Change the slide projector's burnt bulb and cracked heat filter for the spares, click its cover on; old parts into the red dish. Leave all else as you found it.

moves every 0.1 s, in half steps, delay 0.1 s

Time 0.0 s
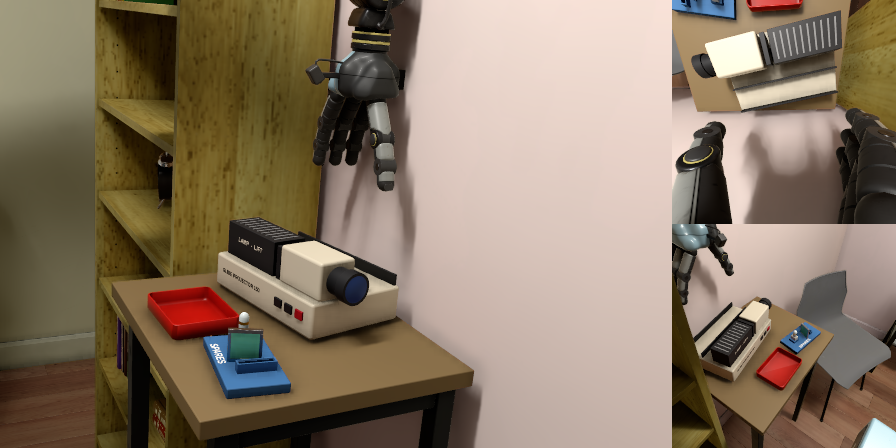C515 R514558535499600500459500591152t500408676i530590678m500590678r470590678e417433504

hold
R496500498500494500500
R488504497500482500500
R478508496500466500500
R465512493500450500500
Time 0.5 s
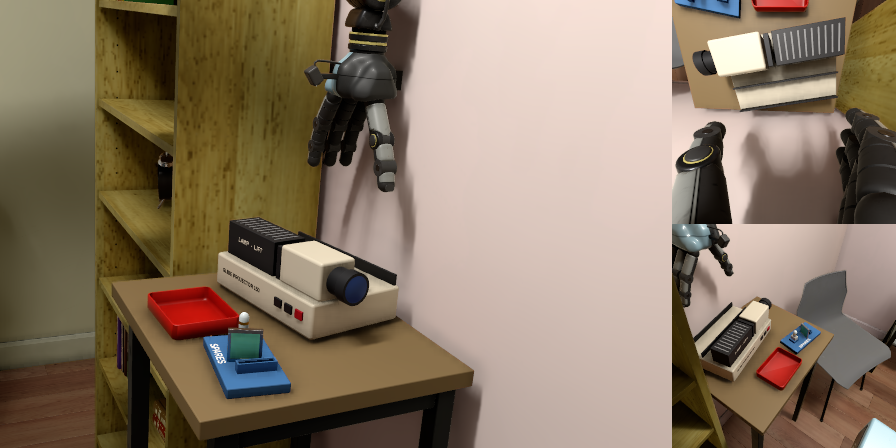C515 R512559535499600500451500587152t500408676i530590678m500590678r470590678e417432504

R459514492500440500500
R457514490500438500500
R459514490500438500500
R459514492500438500500
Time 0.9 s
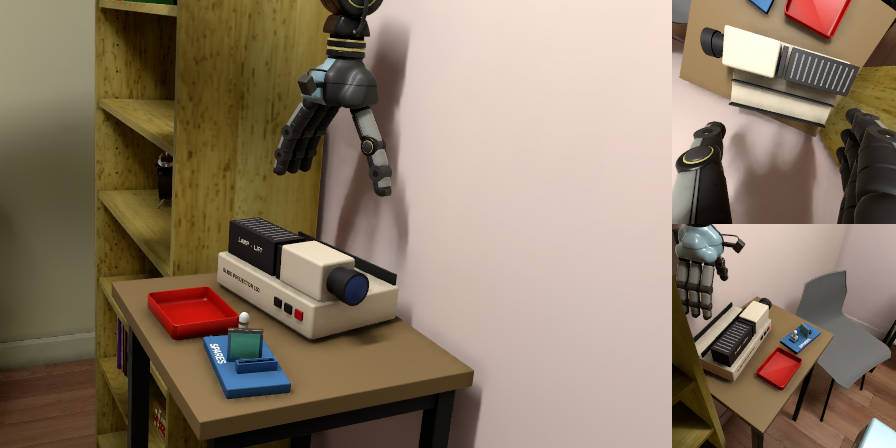C515 R504562533500600500418500558152t500408676i530590678m500590678r470590678e413430500

R457516492500438500500
R457514492500438500500
R457514490500438500500
R459514490500438500500
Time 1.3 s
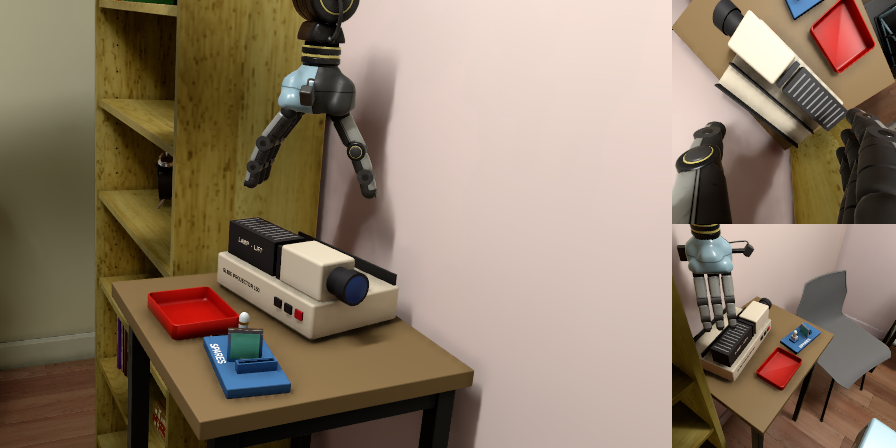C515 R495565531500600500401500515152t500408676i530590678m500590678r470590678e409428495

R459516490500438502500
R459514492500438502500
R463512493500446500500e489498469
R471510495500460500500e500508452
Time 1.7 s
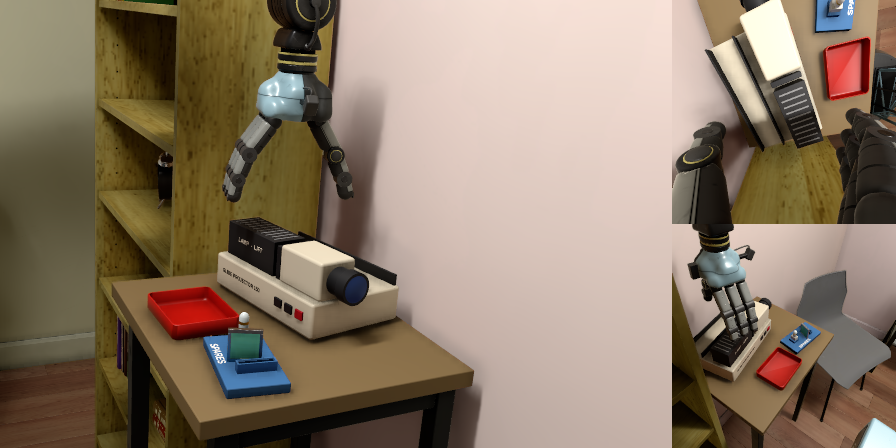C515 R486568529500600500405500469152t500408676i530590678m500590678r470590678e405427491

R479508494500472500500e508518435
R484508496500476502500e513524426
R484506496500474502500e515528424
R484506498500474500500e517532422
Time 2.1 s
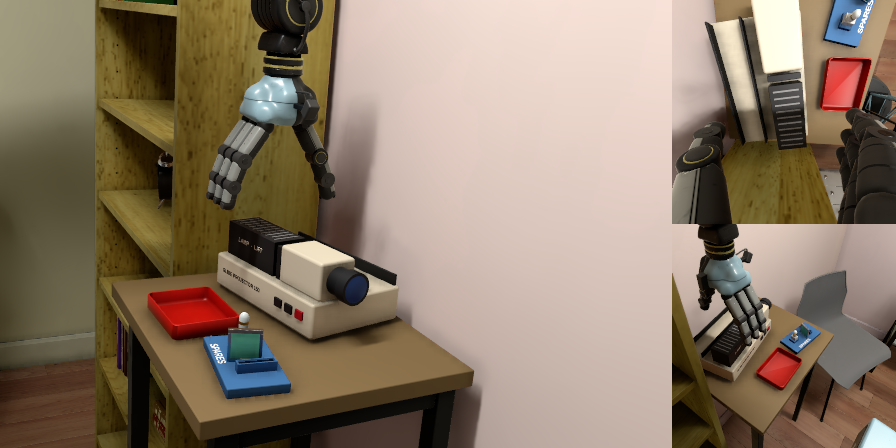C515 R482569528500600500414500449152t500408676i530590678m500590678r470590678e405429478

R484506496500476500500e517536422
R490504497500484500500e511526449
Re506512479
hold
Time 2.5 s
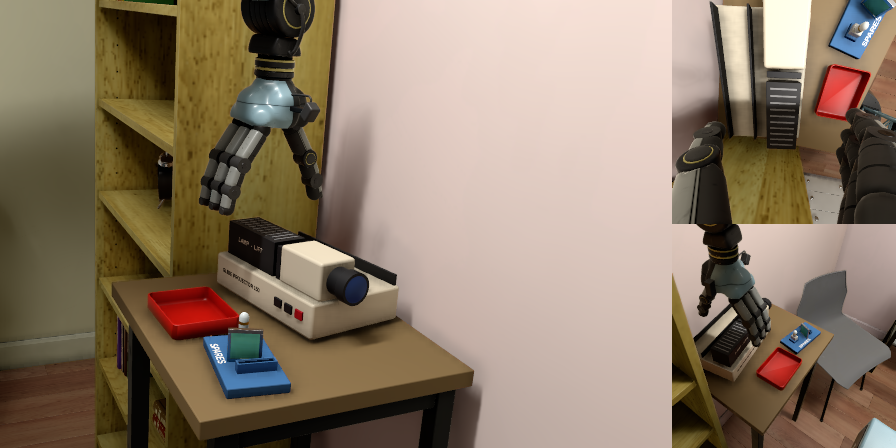C515 R479570528500600500423500437152t500408676i530590678m500590678r470590678e408435464

hold
hold
Ri500505498r500505498
Ri500516492r500516492
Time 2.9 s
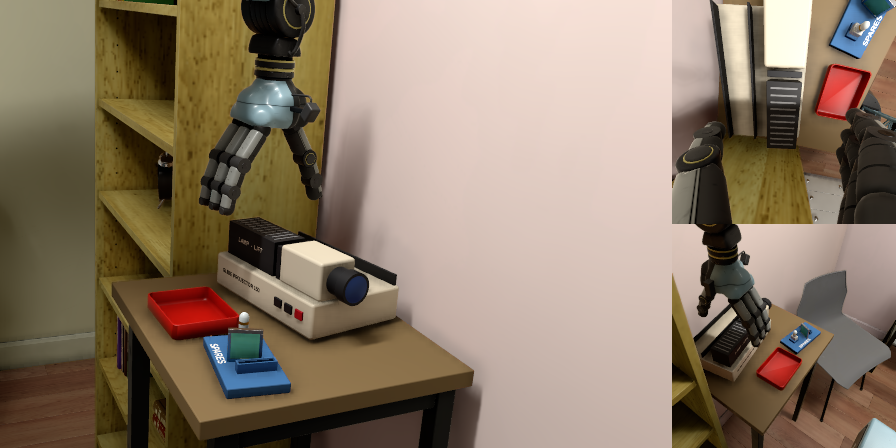C515 R479570528500600500422500437152t500408676i530590678m500590678r470590678e408436464

Ri500522488r500522488
Ri500523486r500523486
Ri500516489r500516489
Ri500513490r500513490
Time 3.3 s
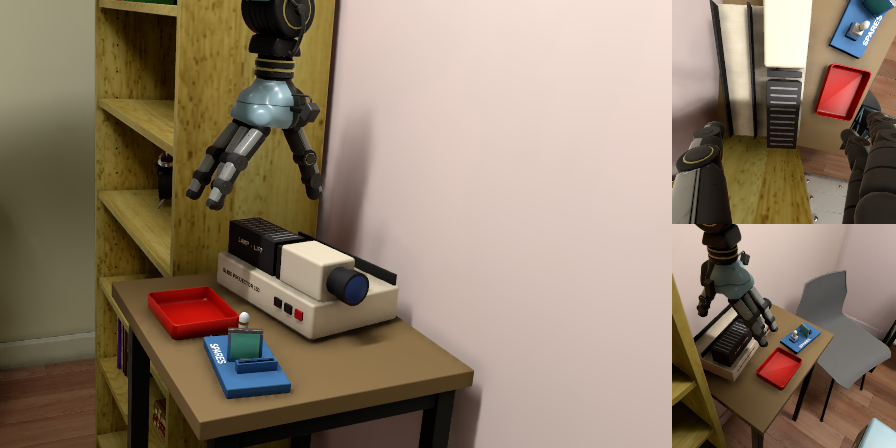C515 R479570528500600500422500437152t500407676i530614665m500590678r470614665e408436464

hold
hold
R500506500t500501500i500502498m500499500r500502498e507508491
R500514502t500505500m500495500e517516484
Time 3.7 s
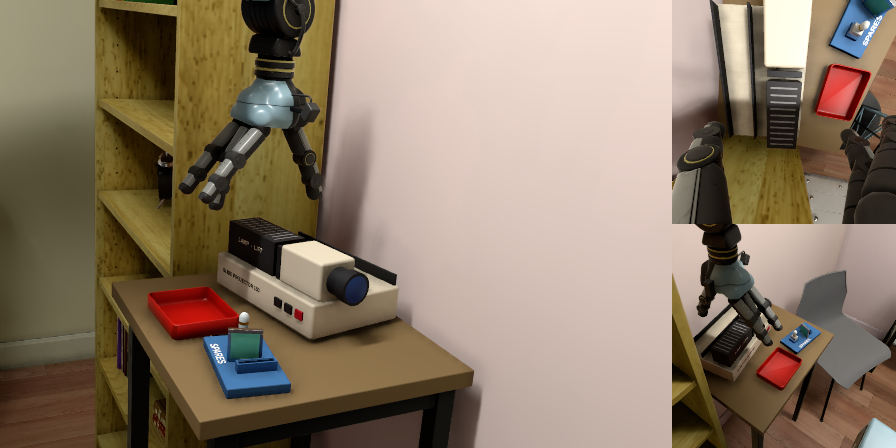C515 R479570528500600500422500437152t500407676i530624658m500590678r470624658e408436464

R502520502t500508500m500492500e520520482
R502522502t500510500m500491500e522522482
R502522500t500510499m500490499e522524482
R502522500t500509499m500490499e520524482
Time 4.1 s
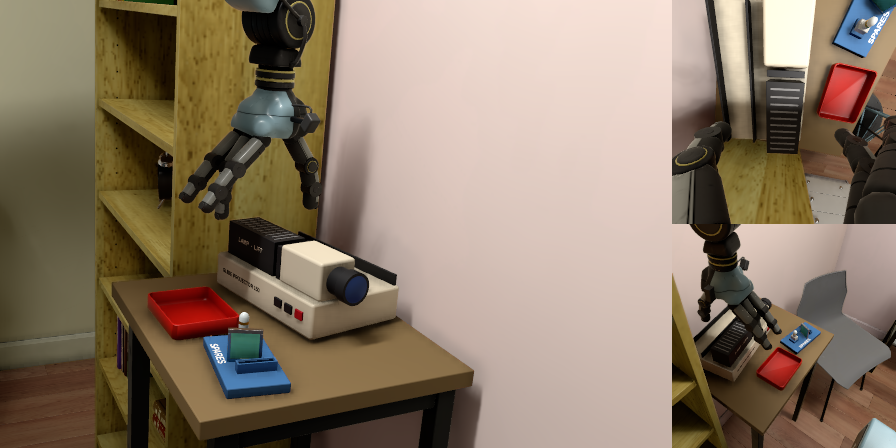C515 R479575528500600500422500437140t500417676i530625657m500580679r470625657e412440460

R502522502t500507500m500490500e520524482
R500522502t500506500m500490500e519522484
R500522500t500507500m500489500
R500522500t500507500m500489500
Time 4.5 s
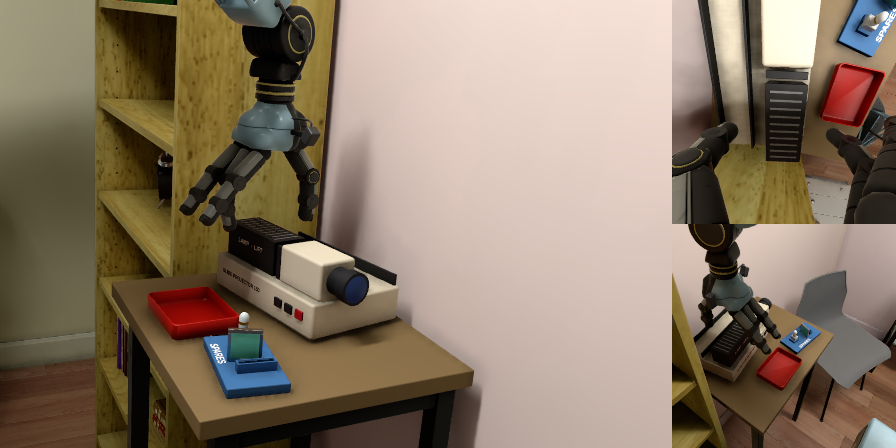C515 R480580528500600500422500437118t500426676i530625657m500567678r470625657e417445456

R500522500t500508500m500489500
R500522500t500501499m500495500
R500522500t500501500m500495500
R500522500t500503500m500495500
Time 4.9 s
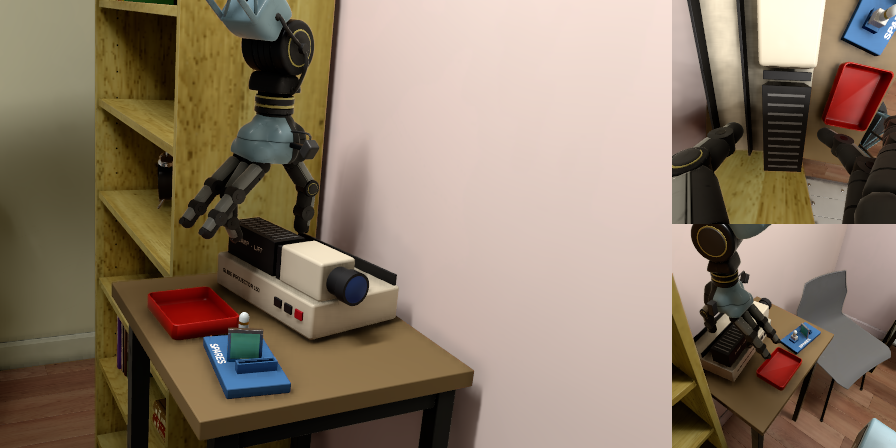C515 R480584528500600500422500437102t500432676i530625657m500557678r470625657e419447456

R500520500t500506500m500495500
R500518500t500507500m500495500
Rt500506500m500495500
Rt500505500m500495500
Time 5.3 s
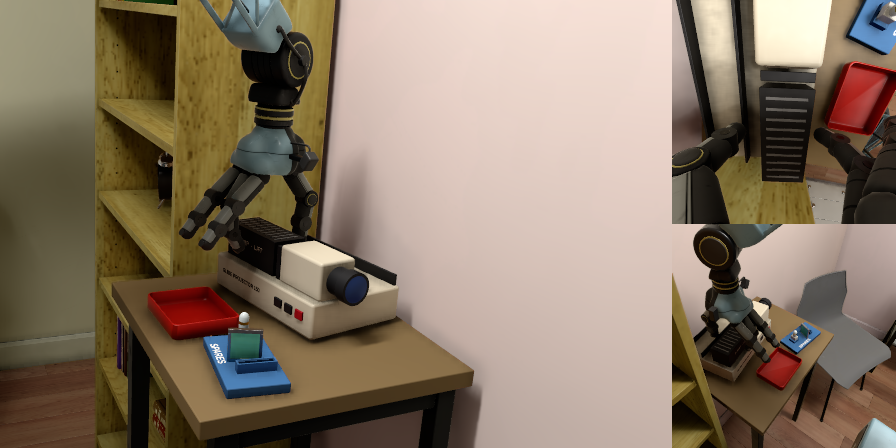C515 R480589528500600500422500437091t500437676i530625657m500551678r470625657e422449457

Rt500505500m500495500
Rt500505500m500495500
Rt500505500m500495500
Rt500504500m500495500
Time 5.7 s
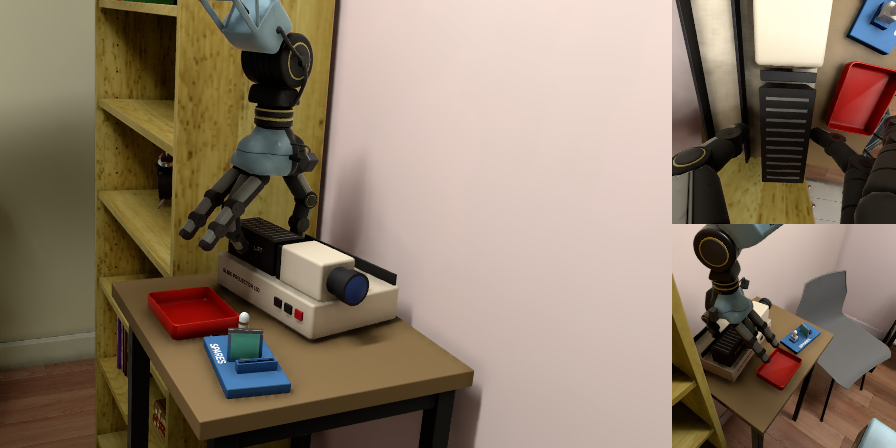C515 R480588528500600500422500437080t500442676i530625657m500545678r470625657e422449457

Rt500505500m500495500
Rt500505500m500495500
Rt500505500m500495500
Rt500505500m500495500
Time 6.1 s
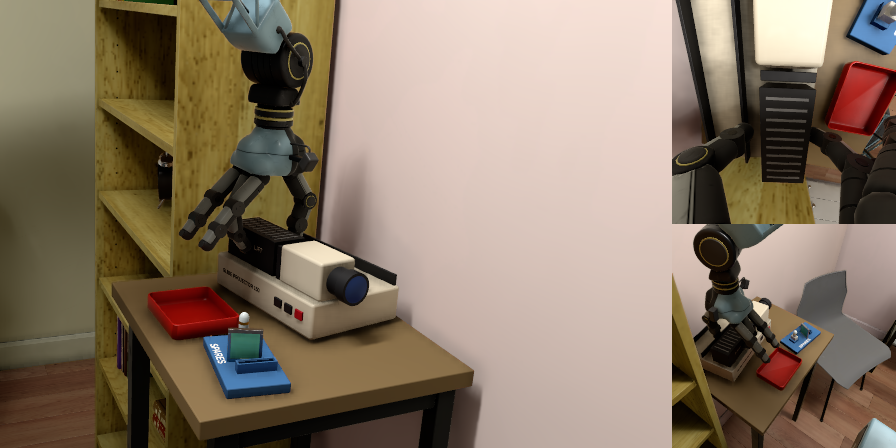C515 R480588528500600500422500437070t500447676i530625657m500540678r470625657e422449457

Rt500505500m500501500
R500500500t500505500m500501500
Rt500505500
Rt500505500
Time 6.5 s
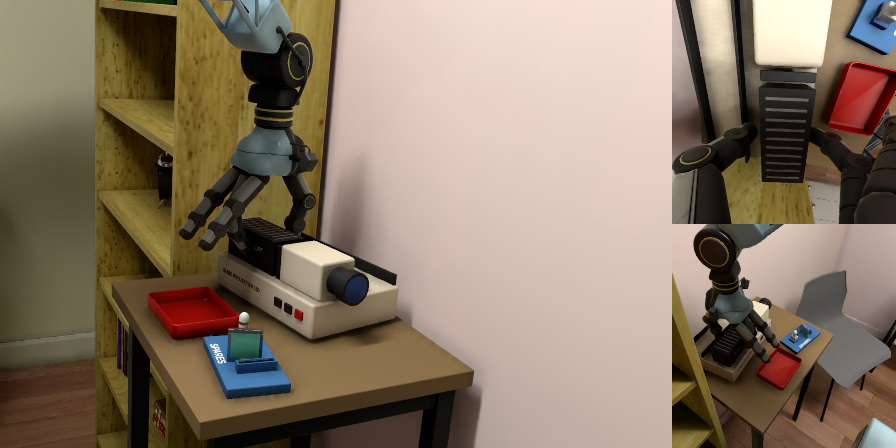C515 R480588528500600500422500437065t500452676i530625657m500540678r470625657e422449457

Rt500505500
Rt500505500
Rt500505500
Rt500505500
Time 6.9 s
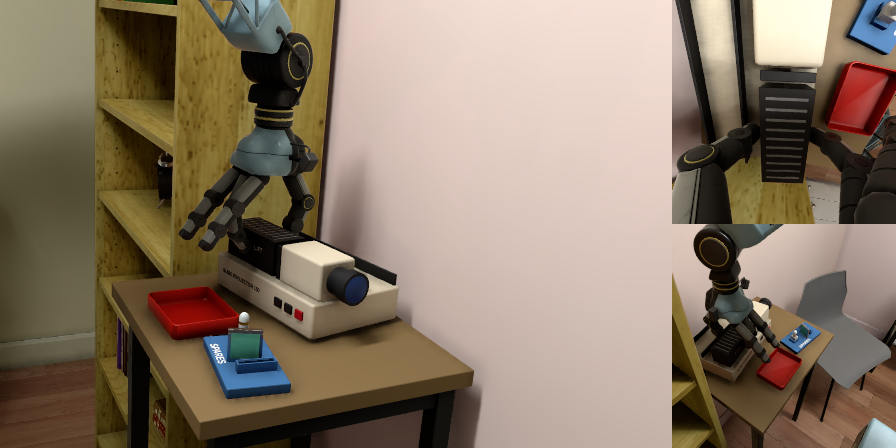C515 R480588528500600500422500437059t500457676i530625657m500540678r470625657e422449457

Rt500505500
Rt500506500
R500472500t500506498i500499501m500491498r500499501
R498430500t500515496i500494505m500475494r500494505e462478485
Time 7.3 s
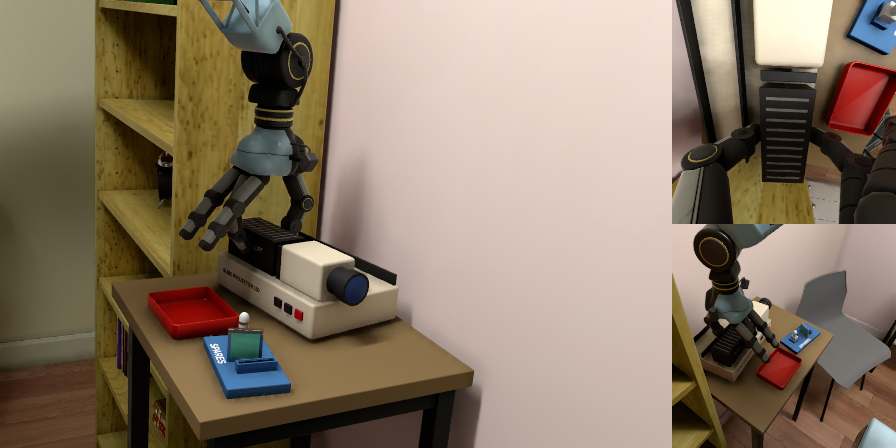C515 R480588528500600500422500437056t500461676i530625657m500540678r470625657e422449457

R496426500t500524492i500493506m500462487r500493506e464484479
R500460498t500525492i500492506m500462486r500492506
Rt500523493i500492506m500474490r500492506
Rt500517496i500492506m500485497r500492506
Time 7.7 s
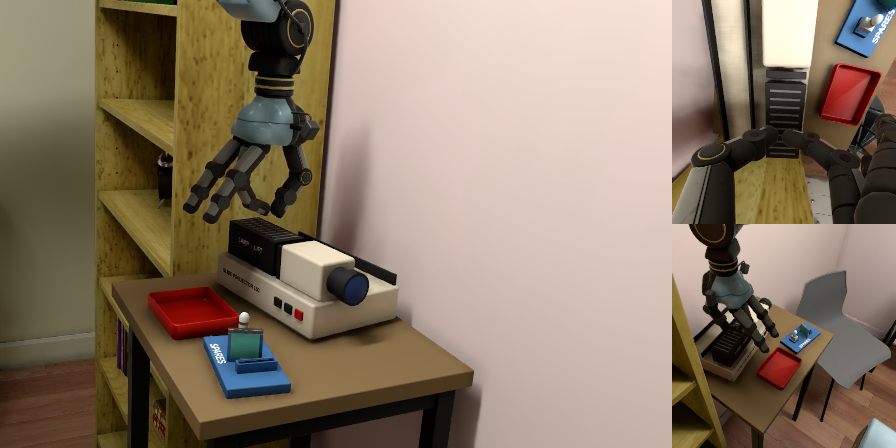C515 R480577528500600500422500437000t500483670i530617663m500504666r470617663e416446454

Rt500489507i500509493m500518512r500509493
Rt500491505m500514510
Rt500496504m500509508
Rt500502502
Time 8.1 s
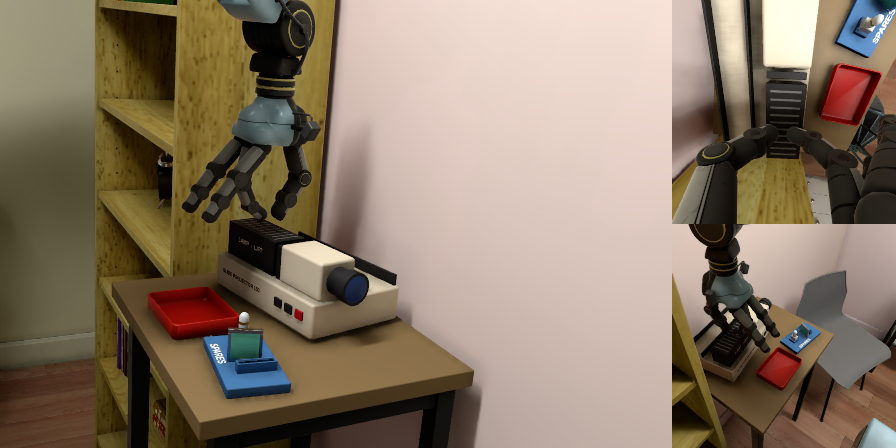C515 R480577528500600500422500437013t500479675i530622659m500515677r470622659e416446454

Rm500496501
Rt500505500m500494500
Rt500505500m500494500
Rt500505500m500494500
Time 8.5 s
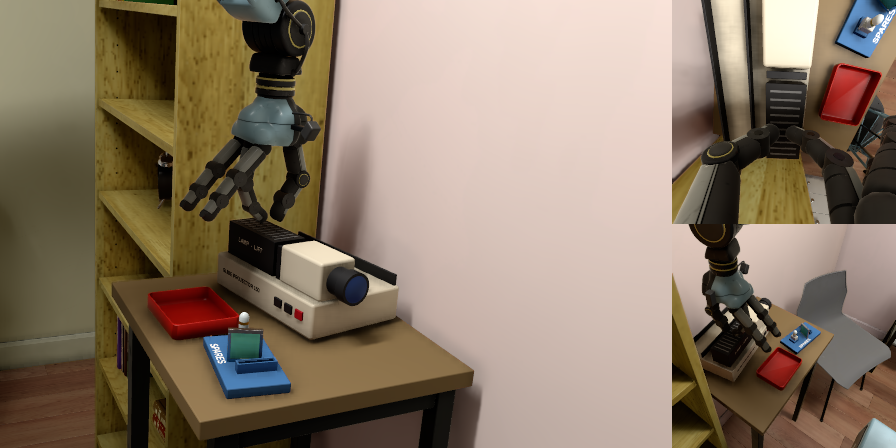C515 R480577528500600500422500437006t500483676i530624657m500511679r470624657e416446454

Rt500499500m500505500
Rt500494500m500510499
Rt500490500m500513500
Rt500489500m500513500
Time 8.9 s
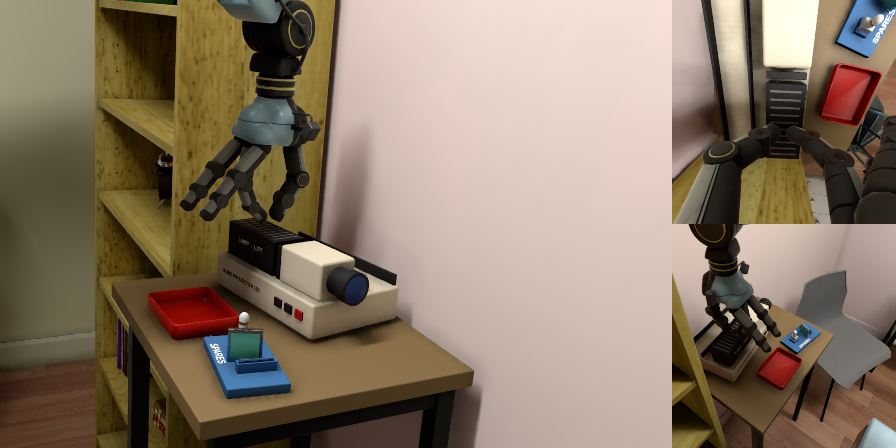C515 R480577528500600500422500437010t500482676i530624657m500515678r470624657e416446454

Rt500488500m500512500
Rt500488500m500512500
Rt500488500m500512500
Rt500488500m500512500
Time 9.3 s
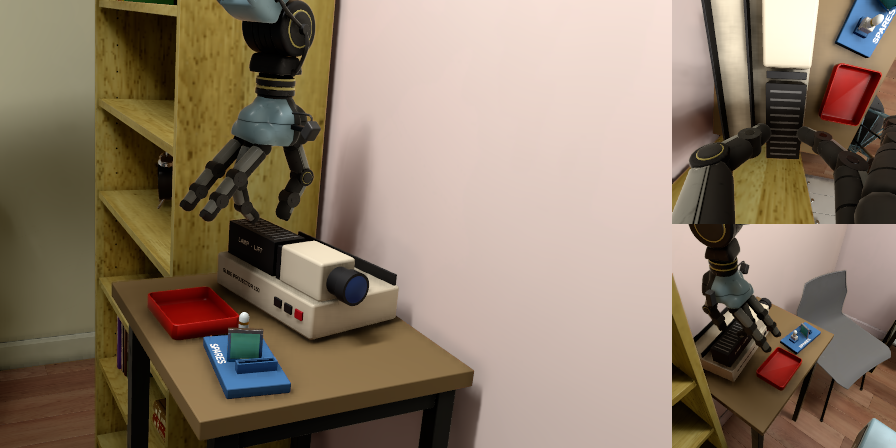C515 R480577528500600500422500437038t500469676i530624657m500530678r470624657e416446454

Rt500488500m500512500
Rt500489500m500510500
hold
hold
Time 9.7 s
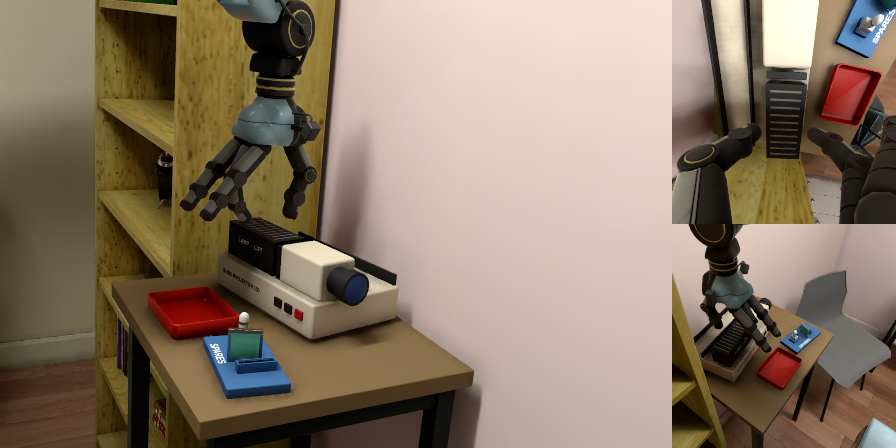C515 R480577528500600500422500437064t500456676i530624657m500543678r470624657e416446454

hold
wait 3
R500508500
R500516500
R500530500
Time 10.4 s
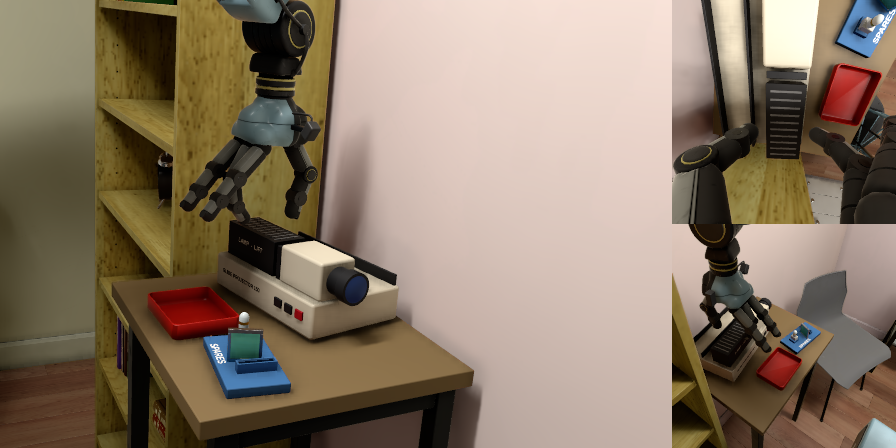C515 R480578528500600500422500437069t500453676i530624657m500545678r470624657e416446454

R498540502t500502500m500498500
R500546502t500505500m500495500
R500546500
R500534498t500505500m500495500
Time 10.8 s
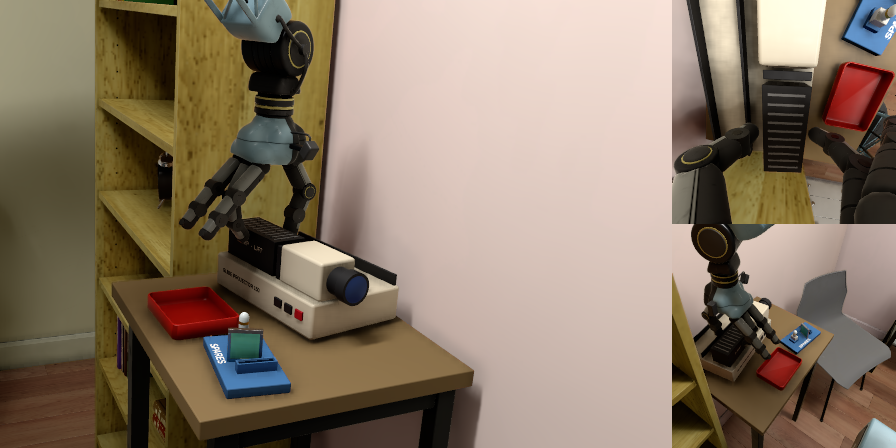C515 R480585528500600500422500437066t500454676i530624657m500543678r470624657e421449454

R498522500t500505500m500495500
R498510500500500500500t500505500m500495500
Rt500505500m500499500
Rt500505499m500492499
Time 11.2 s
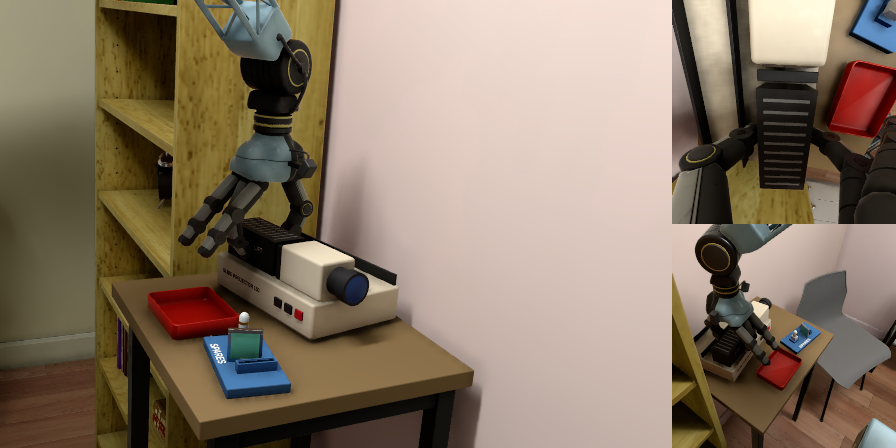C515 R480591528500600500422500437056t500459676i530624657m500538678r470624657e424451455

Rt500514497i500494505m500477494r500494505
R500500500t500524493i500493506m500463487r500493506
Rt500526492i500492506m500460485r500492506
Rt500528492i500492506m500459485r500492506
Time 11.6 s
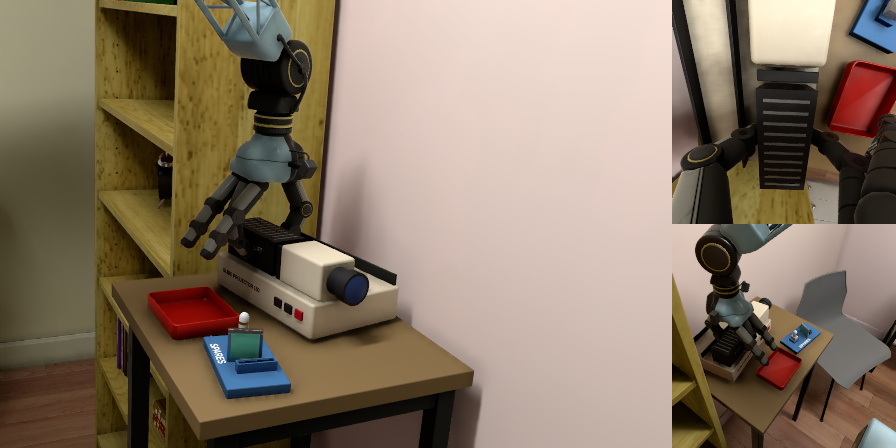C515 R480591528500600500422500437052t500462676i530619662m500536678r470619662e424452455

Rt500527492i500492506r500492506
Ri500492505r500492505
Ri500492505r500492505
R500492500i500492505r500492505
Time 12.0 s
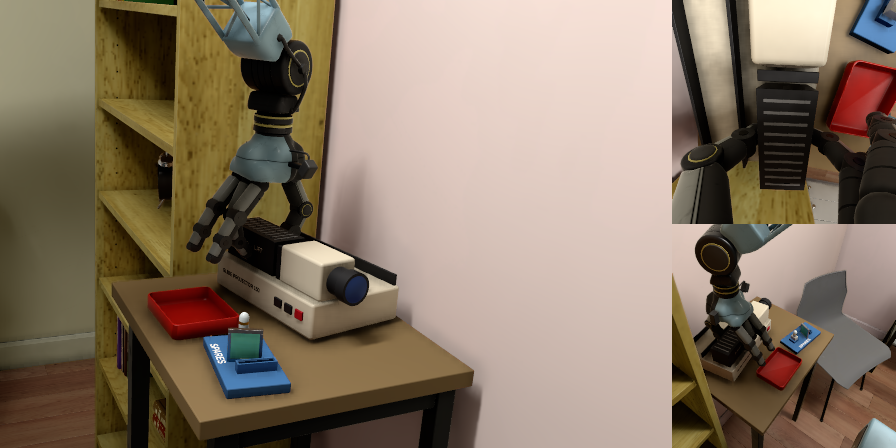C515 R480591528500600500422500437051t500462676i530609669m500536678r470609669e424452455

R500454500i500492505r500492505
R500418500i500492505r500492505
R498434500
hold
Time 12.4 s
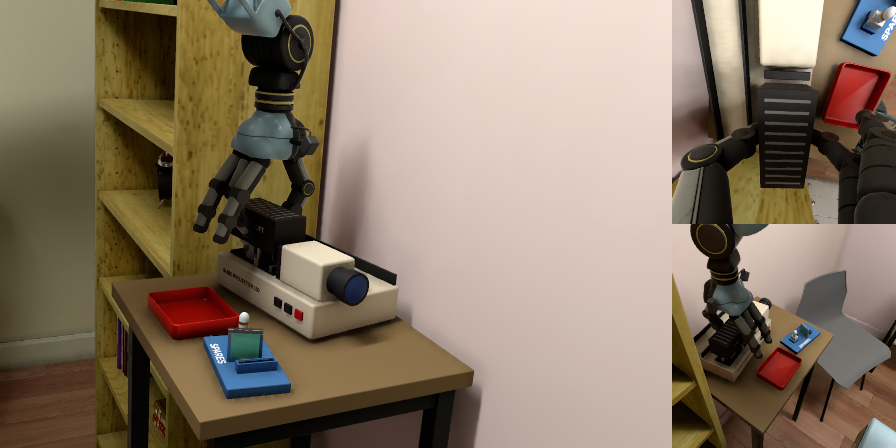C515 R480580528500600500422500437051t500462676i530600674m500536678r470600674e419447455

R502500500
hold
hold
hold
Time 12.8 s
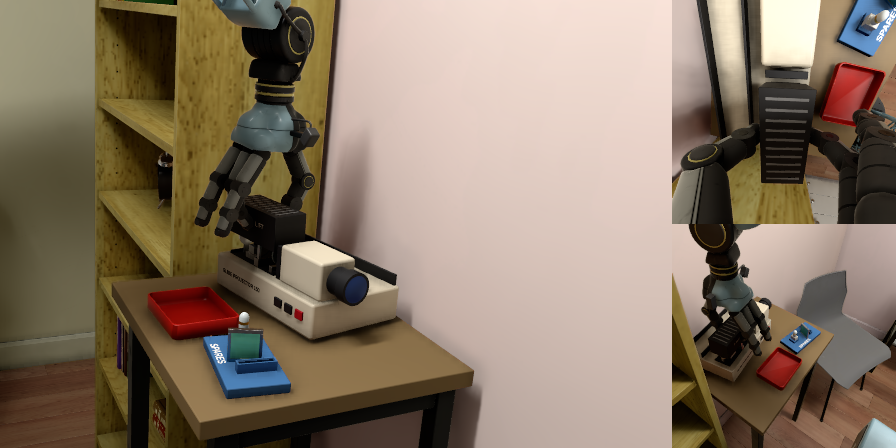C515 R479579528500600500422500437051t500462676i530598676m500536678r470598676e417446455

R502486500
R500472500
R502466498500502500500e485494489
R505468491500504500500e492508475
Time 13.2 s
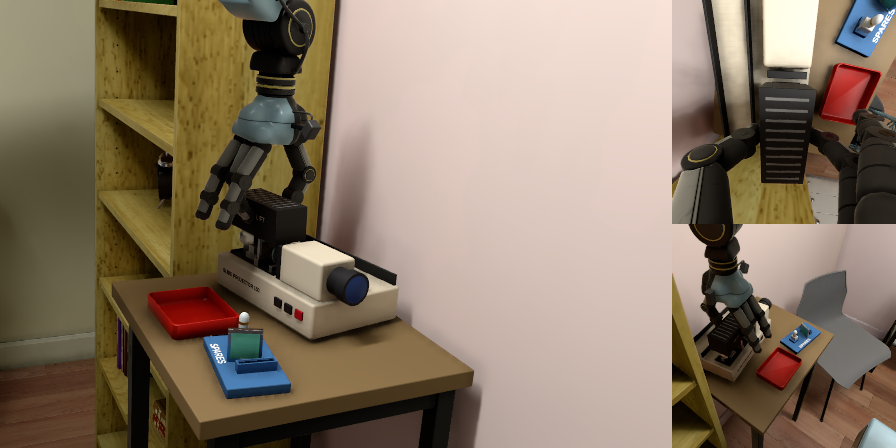C515 R480576528500600500422500437051t500462676i530598676m500536678r470598676e416445454

R520474474500512502500e498520462
R534482455500522502500e497516470
R549490441500532502500e496510482
R552496435498536502500e499508488
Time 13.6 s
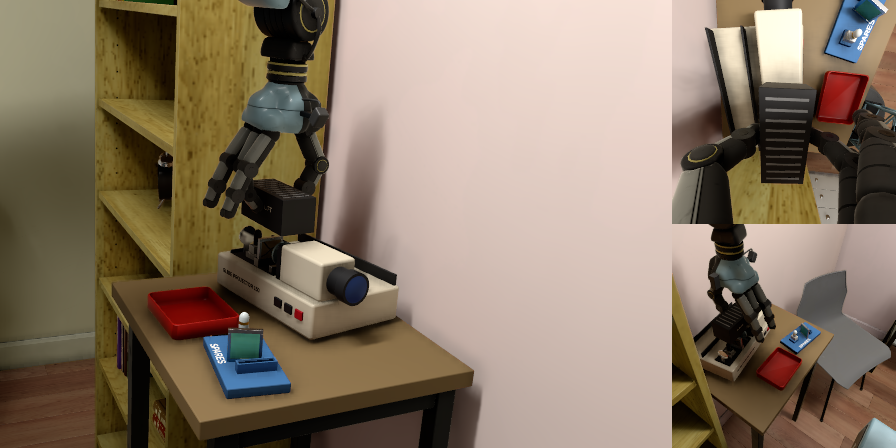C515 R485571521499600500415499447051t500462676i530598676m500536678r470598676e414447448

R554500433498536502500e503510488
R554504431498536500500t500520494m500468490e507512489
R547508439498532500500t500507499m500489498e507512491
R538512452500526500500t500499500m500500501e509512493
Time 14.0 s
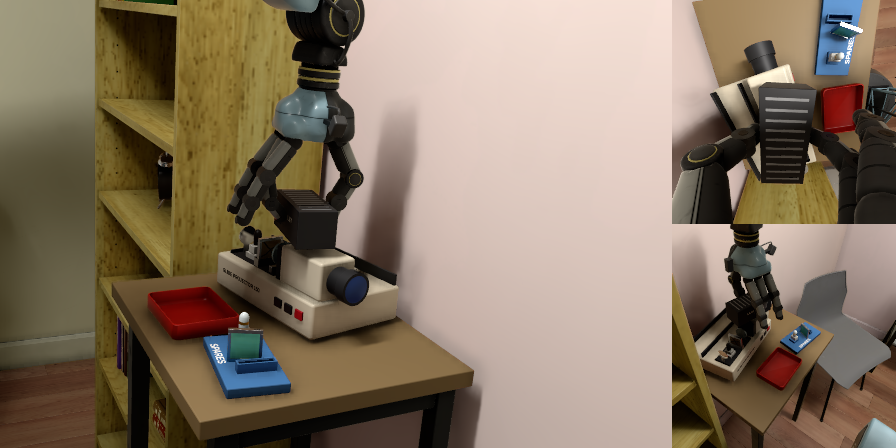C515 R496571507498600500404498471052t500462676i530598676m500537678r470598676e415450446

R524516474500514500500m500501500
R509514489500506500500t500499500
R500508498m500500499
Rt500497500m500502500
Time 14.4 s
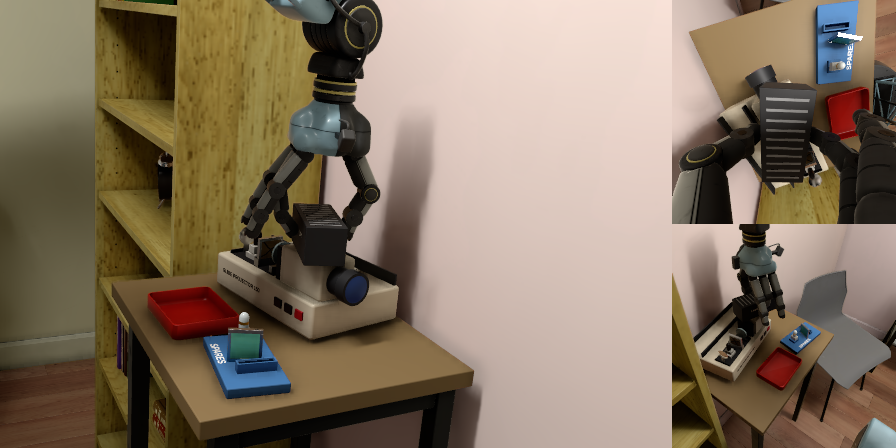C515 R500574502497600501402497481056t500460676i530598676m500539678r470598676e417452444

Rt500493500i500509495m500506500r500509495
Rt500491500i500515491m500508500r500515491
Rt500494500i500519487m500505500r500519487
R500492502t500497500i500517488r500517488
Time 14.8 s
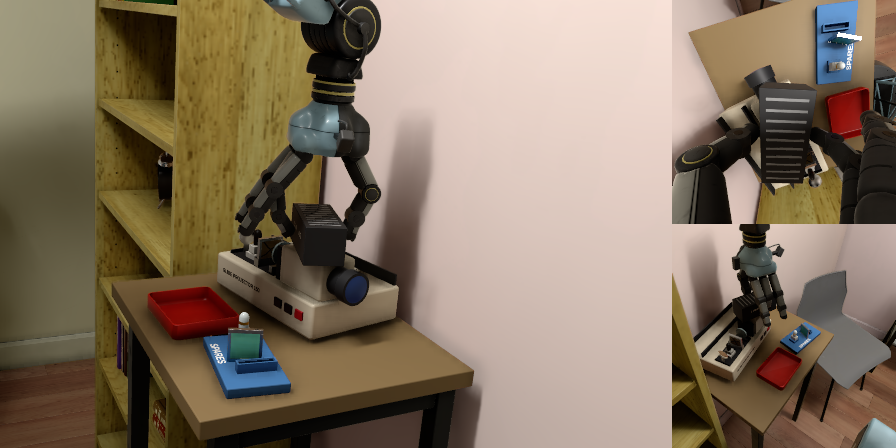C515 R500574502497600500402497481068t500453676i530608670m500545678r470608670e417452444

R500480502t500501500i500513489m500499500r500513489
R497460506500498498500t500504500m500496500
R487440513500494498500t500508500m500492500
R471438533500484500500t500510500m500490500
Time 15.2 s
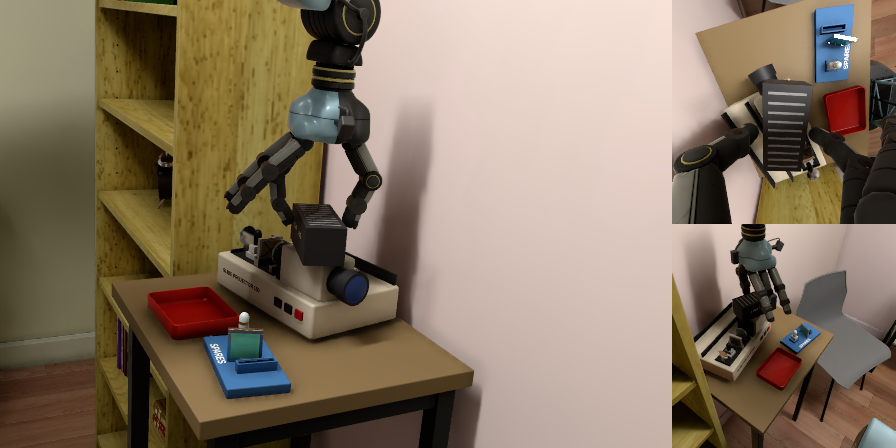C515 R500569503498600500402498479067t500454676i530623658m500544678r470623658e415450445

R455454556500474498500t500512500m500489500
R444484572500468498500t500511500m500489500e485482511
R437508578500464498500t500507498i500499502m500489497r500499502
R439530576502464498500t500501500i500501500m500499500r500501500
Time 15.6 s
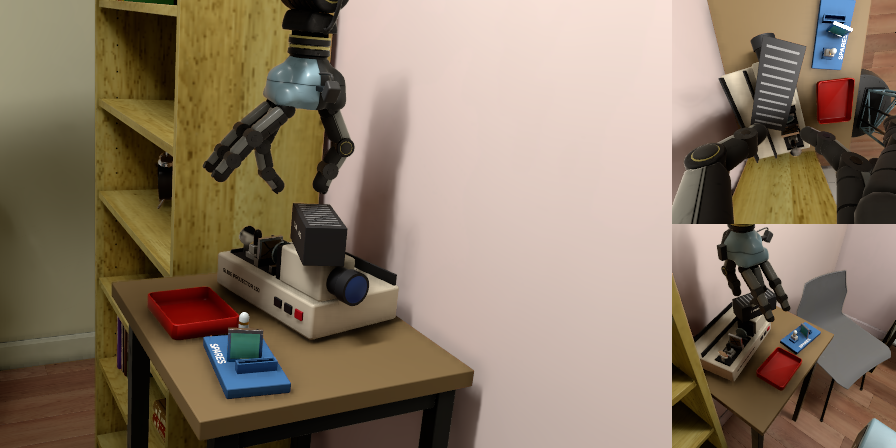C515 R490561515500600500408499461041t500466676i530624657m500531678r470624657e409444448

R443546574502466498500t500502500m500499500
R450558563502472500500t500506499i500498502m500491498r500498502
R460566550502478500500t500515496i500495505m500477493r500495505
R475558530502486500500t500500501i500499500m500501500r500499500
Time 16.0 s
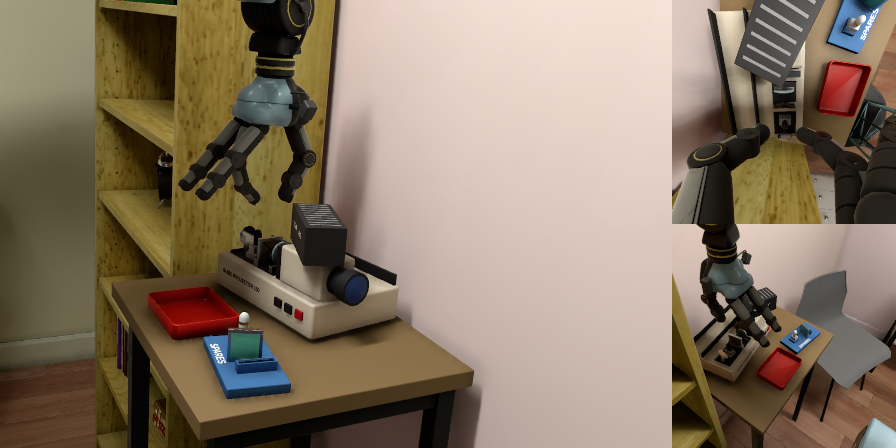C515 R479572529501600500419501441030t500470675i530624658m500523676r470624658e413444451

R487540515502494500500t500497501i500502498m500509503r500502498
R494522505502498500500t500494502
hold
R500502500
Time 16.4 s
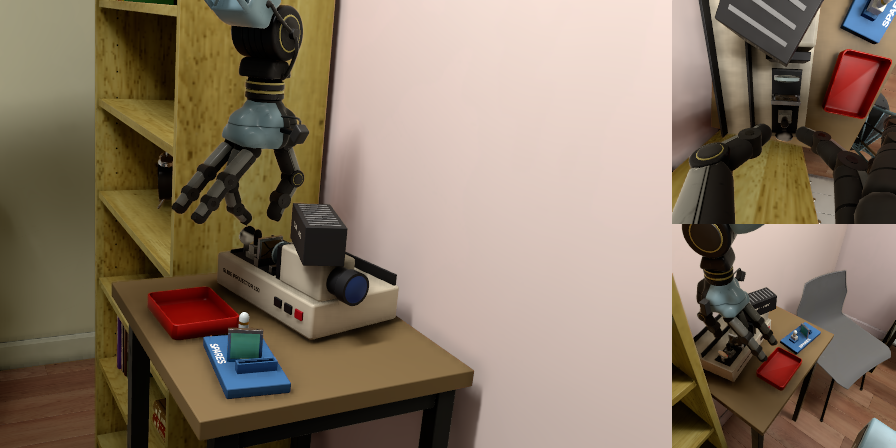C515 R476579533501600501422502437033t500471676i530625657m500527678r470625657e418447453

hold
hold
R500506500
R500518500
R502534500
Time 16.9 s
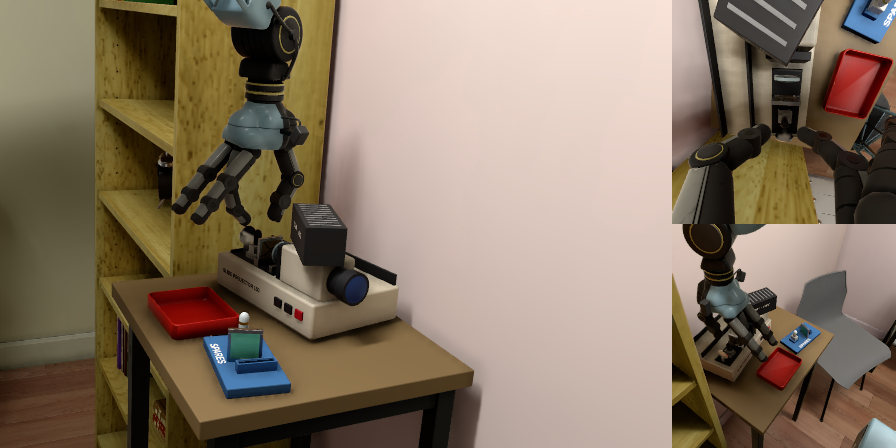C515 R476580533501600501422502437034t500470676i530625656m500528678r470625656e418448453

R502550500
R500550498t500504500m500496500
R498538500t500505500m500495500
R498522500m500495500e514512499
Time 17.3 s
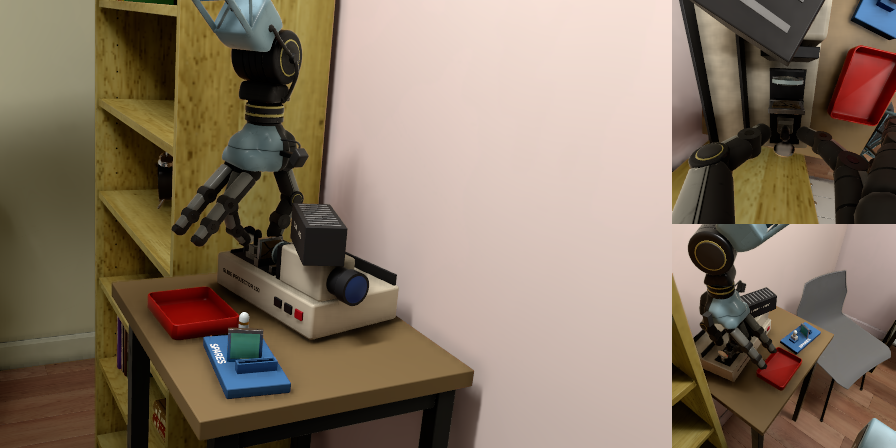C515 R476589533501600501422502437033t500471676i530625656m500527678r470625656e424452454

Rt500505500m500495500
Rt500505500m500495500
Rt500505500m500495500
Rt500505500m500501500
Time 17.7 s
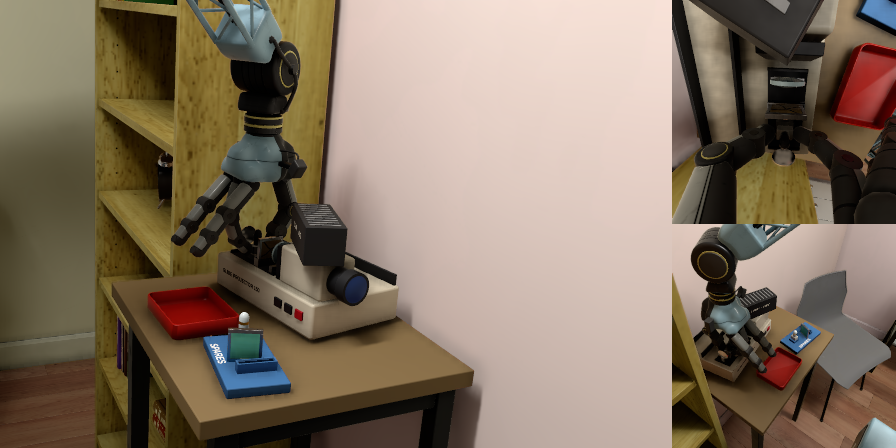C515 R476592533501600501422502437022t500477676i530625656m500521678r470625656e425453453

Rt500501500i500499501m500497499r500499501
Rt500509496i500495504m500482493r500495504
Rt500518492i500493506m500468485r500493506
Rt500524489i500493506m500462480r500493506
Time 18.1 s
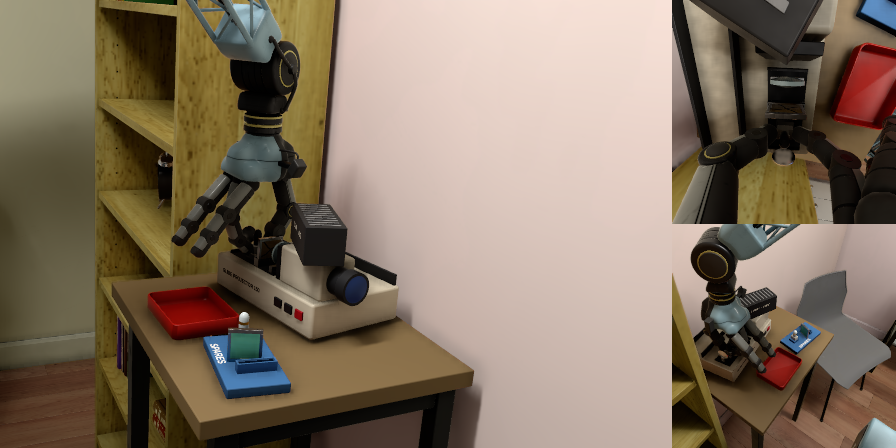C515 R476592533501600501422502437017t500479676i530622659m500520678r470622659e425453453

Ri500492506r500492506
Ri500492506m500463481r500492506
Ri500492506r500492506
Rt500523489i500492505r500492505
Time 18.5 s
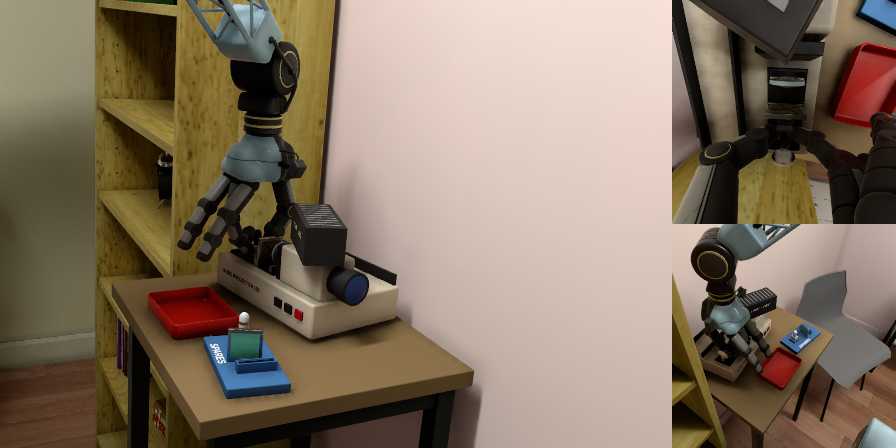C515 R476592533501600501422502437015t500480675i530613666m500519678r470613666e425453453

R500476500i500492505r500492505
R500442500i500492505r500492505
R500440500i500492505r500492505
R500470500
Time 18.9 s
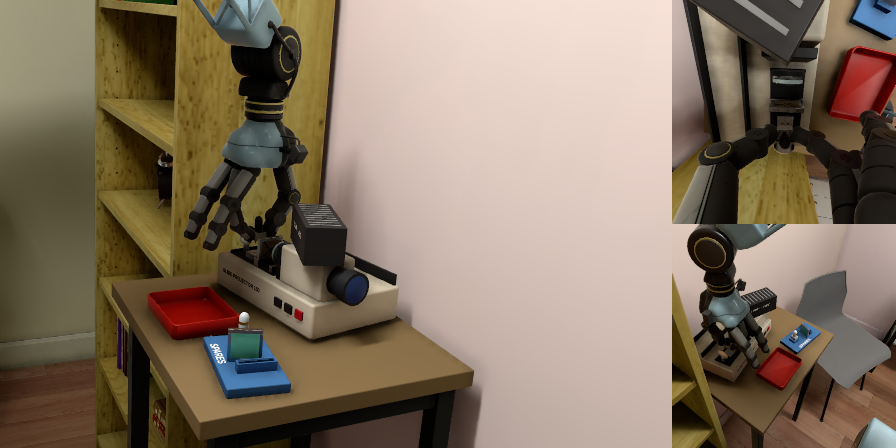C515 R476584532502600501422502437015t500481675i530604672m500519678r470604672e422451453

hold
hold
R496500498
R489504493
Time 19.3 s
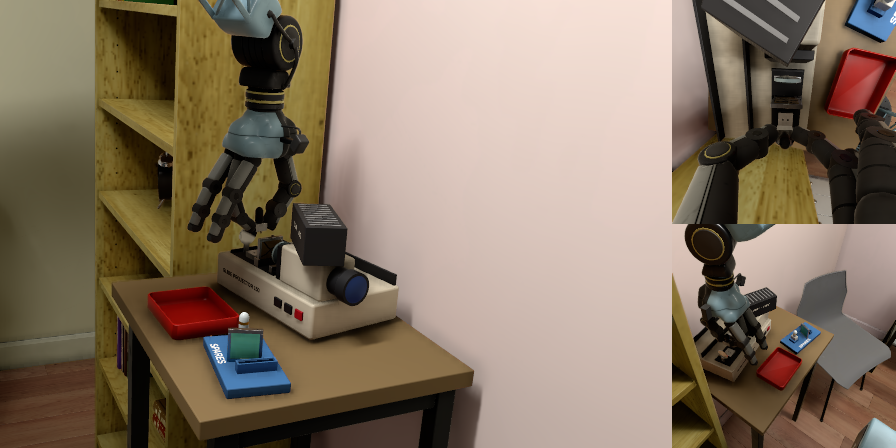C515 R476583533501600501422502437015t500481675i530599675m500519678r470599675e420449453

R480508484500502502500
R463514469502506504500
R447522453502508504500
R440528435505508506500e455498452
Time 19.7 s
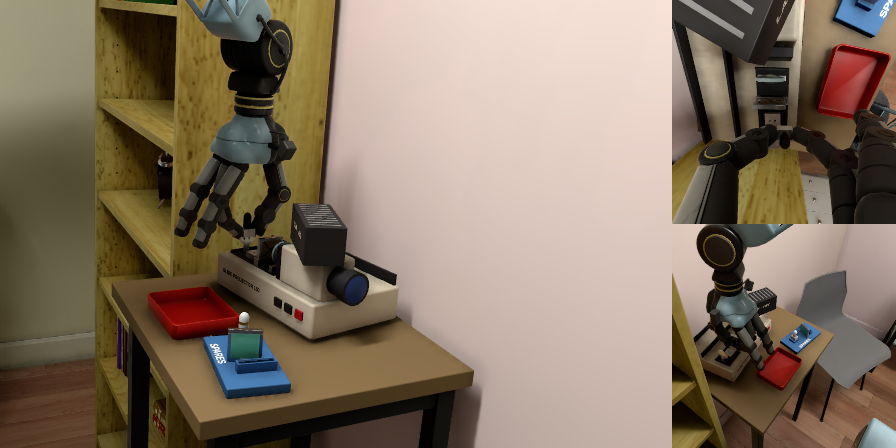C515 R470585528500600502421501439015t500481675i530599675m500519678r470599675e417448451

R443530425505510506500e452506440
R456532412505510508500e450512436
R465532409505510508500e452516438
R478530412505510506500
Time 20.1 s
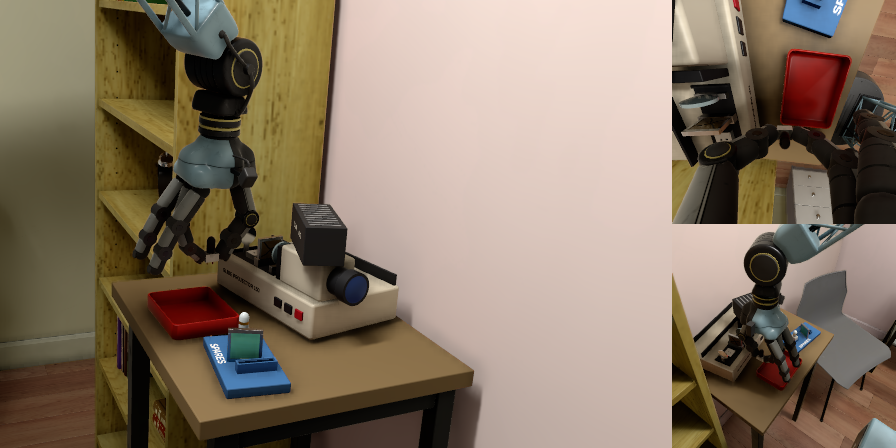C515 R459592511496600506417500445015t500481675i530599675m500519678r470599675e407448440

R488526419503508506500
R499518442502506504500
R503510466
R500504484
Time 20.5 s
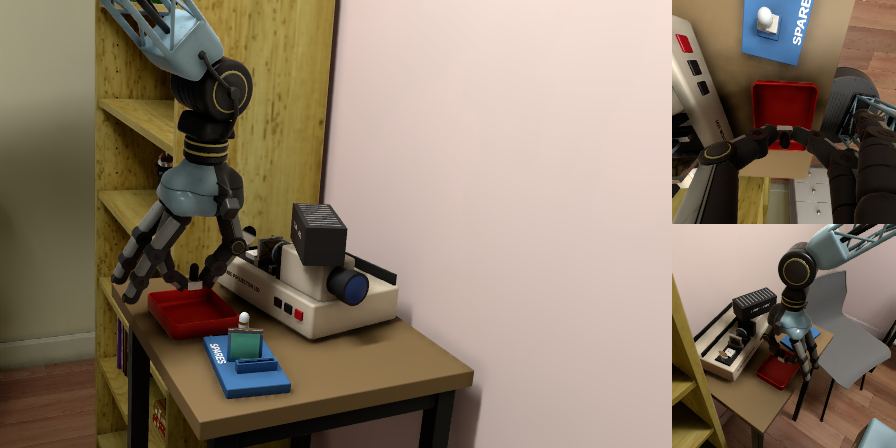C515 R457596497494599509414499449015t500481675i530599675m500519678r470599675e399453429

hold
hold
hold
R502508504
